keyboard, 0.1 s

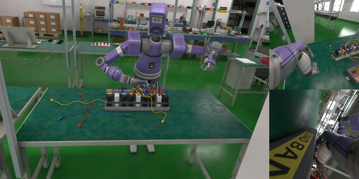R 148 633 1412, 55 23 -80, 83 0 56, 9, tips 18 30 106, 18 64 108, 6 43 73, -10 40 66. L 533 429 1407, -53 85 -3, -6 -1 100, 9, tips 17 -30 106, 18 -64 108, 7 -44 74, -10 -40 66. Base. Camera 692, 3 40 91, 100 -7 0

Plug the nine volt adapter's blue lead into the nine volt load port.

R> a3 r7 w5
